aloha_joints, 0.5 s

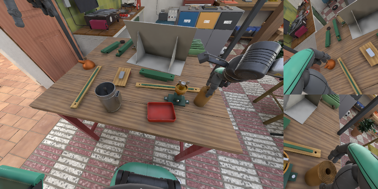R joints 104 67 -93 128 -125 85 -95, 490 -232 106, 0 1 -100, 92 -38 0, 58, tips 15 11 124, 23 84 126, 6 84 125, -10 40 66, -21 39 60. L joints 97 71 -38 103 81 -105 25, 467 371 364, 0 0 -100, -100 0 0, 96, tips 15 12 123, 21 -106 124, 4 -106 125, -13 -107 122, -28 -104 102. Torso joints 203. Base. Head 9 40. Camera 158 13 426, 63 11 -77, 15 -99 -3
[1.685, 1.247, -0.663, 1.796, 1.414, -1.837, 0.431, 1.00, 0.015, 0.012, 0.123, 0.021, -0.106, 0.124, 0.004, -0.106, 0.125, -0.013, -0.107, 0.122, -0.028, -0.104, 0.102, 1.812, 1.169, -1.627, 2.228, -2.186, 1.486, -1.657, 0.61, 0.015, 0.011, 0.124, 0.023, 0.084, 0.126, 0.006, 0.084, 0.125, -0.010, 0.040, 0.066, -0.021, 0.039, 0.060, 0.203, 0.000, 0.000, 0.000, 0.151, 0.701]

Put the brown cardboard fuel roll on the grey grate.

[1.685, 1.247, -0.663, 1.796, 1.414, -1.837, 0.431, 1.00, 0.015, 0.012, 0.123, 0.021, -0.106, 0.124, 0.004, -0.106, 0.125, -0.013, -0.107, 0.122, -0.028, -0.104, 0.102, 1.812, 1.169, -1.627, 2.228, -2.186, 1.487, -1.657, 0.50, 0.015, 0.012, 0.124, 0.023, 0.075, 0.126, 0.006, 0.077, 0.125, -0.010, 0.040, 0.067, -0.021, 0.039, 0.060, 0.203, 0.000, 0.000, 0.000, 0.150, 0.698]
